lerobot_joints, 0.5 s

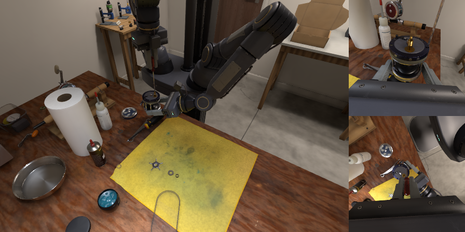R joints -53 35 -6 74 -10 86 -17, 382 87 247, 0 0 -100, -92 39 0, 11. L joints 42 34 27 125 65 41 27, 412 99 73, 30 -89 -34, -95 -32 0, 69. Torso joints 529. Base. Camera 863 514 594, -60 -41 -69, -56 83 0
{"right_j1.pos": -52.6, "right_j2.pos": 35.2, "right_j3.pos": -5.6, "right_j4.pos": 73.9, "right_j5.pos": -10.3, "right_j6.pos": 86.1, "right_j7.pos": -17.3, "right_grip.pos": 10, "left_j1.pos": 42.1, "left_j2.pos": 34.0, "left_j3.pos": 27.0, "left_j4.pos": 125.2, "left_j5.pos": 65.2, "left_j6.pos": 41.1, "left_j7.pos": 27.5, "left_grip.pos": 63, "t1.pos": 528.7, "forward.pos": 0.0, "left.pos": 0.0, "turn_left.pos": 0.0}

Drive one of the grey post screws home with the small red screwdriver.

{"right_j1.pos": -43.0, "right_j2.pos": 36.0, "right_j3.pos": 10.1, "right_j4.pos": 73.0, "right_j5.pos": -18.3, "right_j6.pos": 87.9, "right_j7.pos": -80.6, "right_grip.pos": 0, "left_j1.pos": 42.2, "left_j2.pos": 34.0, "left_j3.pos": 27.0, "left_j4.pos": 125.2, "left_j5.pos": 65.2, "left_j6.pos": 41.3, "left_j7.pos": 27.4, "left_grip.pos": 54, "t1.pos": 528.8, "forward.pos": 0.0, "left.pos": 0.0, "turn_left.pos": 0.0}
